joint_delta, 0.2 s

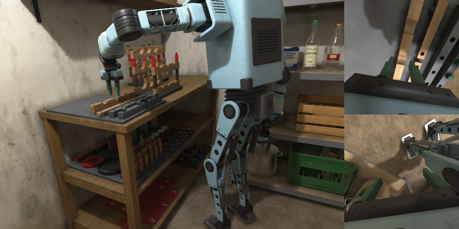R joints -10 17 -45 39 -163 8 -132, -26 -262 432, 6 13 -99, 31 94 14, 110. L joints 74 82 -86 94 86 -71 -54, 363 545 920, 0 -1 -100, -91 -42 0, 41. Torso joints 517. Base. Camera -734 999 1172, 76 -57 -32, -61 -79 -4

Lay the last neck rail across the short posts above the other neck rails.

L490494495496490514505500 B500500500
